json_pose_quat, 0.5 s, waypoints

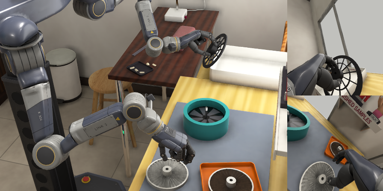R 540 -169 96, 1 0 -100, 98 19 1, 50, tips 15 14 124, 24 79 126, 6 79 125, -10 40 66, -22 39 59. L 516 394 196, 78 24 -58, -34 -61 -72, 32, tips 14 -22 124, 24 -68 125, 6 -69 125, -10 -43 56, -22 -42 51. Base. Camera 818 -1032 972, -33 75 -57, 93 36 -6
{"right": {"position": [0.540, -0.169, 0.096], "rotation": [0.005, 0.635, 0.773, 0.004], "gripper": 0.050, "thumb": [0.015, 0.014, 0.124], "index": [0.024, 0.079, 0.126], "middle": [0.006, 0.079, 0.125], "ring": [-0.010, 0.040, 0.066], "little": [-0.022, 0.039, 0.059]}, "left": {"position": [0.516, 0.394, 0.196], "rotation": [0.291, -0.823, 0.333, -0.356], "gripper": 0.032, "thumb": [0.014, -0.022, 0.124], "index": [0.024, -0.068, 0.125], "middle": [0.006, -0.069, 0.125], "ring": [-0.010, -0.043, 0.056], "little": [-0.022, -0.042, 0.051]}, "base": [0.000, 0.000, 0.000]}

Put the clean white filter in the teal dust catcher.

{"right": {"position": [0.509, -0.170, 0.078], "rotation": [0.001, 0.633, 0.774, 0.005], "little": [-0.022, 0.039, 0.060]}, "left": {"position": [0.516, 0.395, 0.196], "rotation": [0.293, -0.824, 0.331, -0.355], "gripper": 0.017, "thumb": [0.016, -0.039, 0.121], "index": [0.022, -0.059, 0.123], "middle": [0.006, -0.062, 0.123], "ring": [-0.010, -0.042, 0.056], "little": [-0.022, -0.042, 0.050]}}
